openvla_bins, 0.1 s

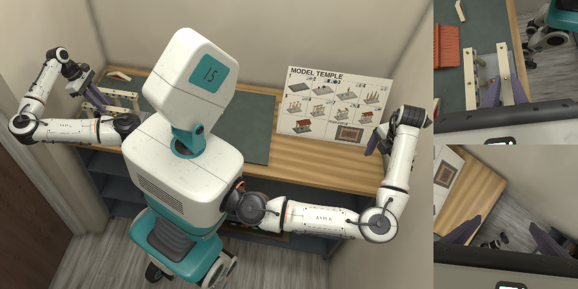R 532 81 1099, 7 59 81, 26 77 -59, 128. L -461 -155 1378, 42 62 67, -19 78 -60, 26. Base. Camera 2030, 2 -61 -79

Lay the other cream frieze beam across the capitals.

128 128 128 128 128 128 255 128 128 128 128 128 128 71 128 128 128
